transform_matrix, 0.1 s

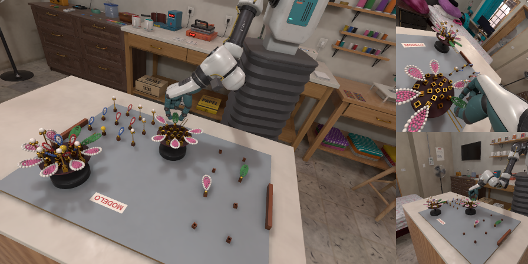R 462 -413 105, 0 -2 -100, 14 -99 3, 10, tips 15 28 124, 15 63 126, 6 44 71, -10 41 63, -22 39 56. Base. Camera 1015 -361 475, -80 5 -60, -7 98 16
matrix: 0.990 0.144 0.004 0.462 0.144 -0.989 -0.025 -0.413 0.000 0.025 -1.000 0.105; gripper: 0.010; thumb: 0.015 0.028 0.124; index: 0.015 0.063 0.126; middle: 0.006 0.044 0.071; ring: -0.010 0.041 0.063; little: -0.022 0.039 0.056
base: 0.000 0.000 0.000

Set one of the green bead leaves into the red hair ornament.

matrix: 0.990 0.144 0.004 0.462 0.144 -0.989 -0.025 -0.413 0.001 0.025 -1.000 0.105; gripper: 0.007; thumb: 0.016 0.029 0.124; index: 0.015 0.061 0.125; little: -0.021 0.039 0.056
